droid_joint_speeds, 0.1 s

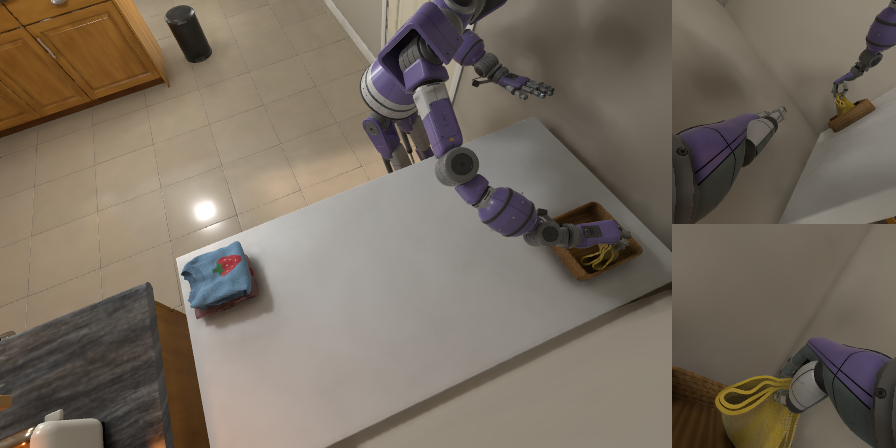R joints 74 41 -63 46 -3 29 66, 710 -279 934, 62 36 -70, 61 35 72, 5, tips 17 39 123, 22 59 126, 4 59 126, -12 52 122. L joints -22 29 -1 125 -4 8 23, 346 182 876, 69 -26 -67, -63 24 -74, 29, tips 55 -104 74, 27 -144 97, 4 -153 102, -17 -145 97. Torso joints 468. Base. Camera 339 -979 1833, -32 35 -88, 84 53 -9

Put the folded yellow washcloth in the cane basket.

[-0.02, -0.15, 0.10, -0.30, 0.03, 0.21, -0.14, 1.00, 0.000, 0.000, 0.000, 0.000, 0.000, 0.000, 0.000, 0.000, 0.000, 0.000, 0.000, 0.000, 0.00, 0.00, 0.00, 0.00, 0.00, 0.00, 0.00, 0.70, 0.000, 0.000, 0.000, 0.000, 0.000, 0.000, 0.000, 0.000, 0.000, 0.000, 0.000, 0.000, 0.000, 0.000, 0.000, 0.00]
